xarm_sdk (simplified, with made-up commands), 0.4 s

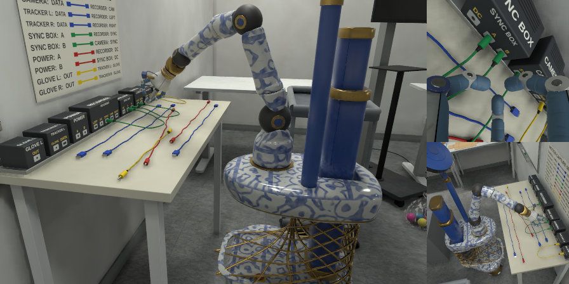R 605 -167 869, 69 -13 -72, 19 -92 34, 22, tips 0 -20 133, 16 9 132, -16 9 133. Base. Camera 74 1070 1156, 18 -92 -35, -98 -19 1
arm.set_servo_cartesian([605.3, -167.0, 869.4, 154.6, -37.5, 27.6])
arm.set_gripper_position(132)
arm.move_thumb(0.0, -19.6, 132.8)
arm.move_index(16.2, 9.2, 132.3)
arm.move_middle(-16.5, 9.4, 132.9)
base.move(0.0, 0.0, 0.0)

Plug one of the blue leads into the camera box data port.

arm.set_servo_cartesian([599.1, -189.6, 868.5, 156.0, -35.8, 9.0])
arm.move_thumb(0.0, -19.1, 132.8)
arm.move_index(15.5, 9.1, 132.8)
arm.move_middle(-17.1, 9.9, 132.9)
base.move(0.1, 0.0, 0.0)
